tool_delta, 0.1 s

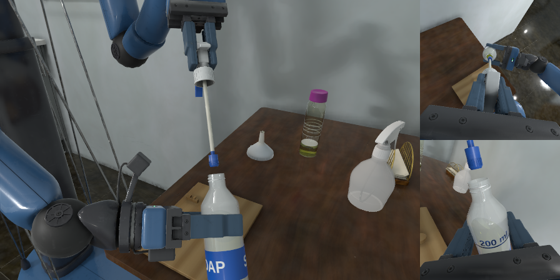R 26 301 302, 98 13 17, 21 -62 -75, 56. L -13 97 458, 11 78 -61, -97 -6 -25, 21. Base. Camera 444, 0 47 88, 100 0 0

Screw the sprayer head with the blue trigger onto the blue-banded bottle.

R500500500500500500492 L501498508500500491479 B500500500
